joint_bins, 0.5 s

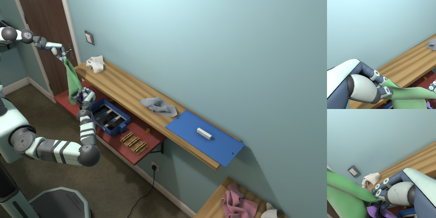R joints 112 66 61 136 -11 19 -1, 454 -46 1199, 6 100 -2, 100 -6 -1, 0, tips 14 43 103, 20 47 107, 4 36 104, -10 38 103. L joints 150 36 87 102 73 -20 -2, 445 65 1349, 9 -45 -89, -99 0 -10, 0, tips 12 -31 105, 18 -41 105, 3 -39 106, -11 -39 102. Torso joints 770. Base. Camera -49 -1132 2116, 53 50 -69, 69 -72 1

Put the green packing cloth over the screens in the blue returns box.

111 104 128 127 108 149 112 0 128 128 128 128 128 128 128 128 128 128 128 128 158 90 92 107 139 110 106 0 128 128 128 128 128 128 128 128 128 128 128 128 128 128 128 128
